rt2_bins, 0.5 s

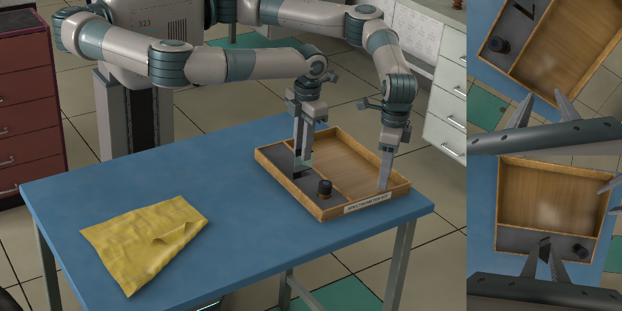R 586 178 947, 0 0 -100, 100 -4 0, 25. L 745 327 912, 0 0 -100, -65 76 0, 55. Base. Camera 1785 -761 1893, -72 44 -54, 51 86 2

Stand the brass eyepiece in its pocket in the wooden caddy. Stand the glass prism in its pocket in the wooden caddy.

0 129 127 112 128 128 128 224 128 128 128 128 128 128 146 128 128 128
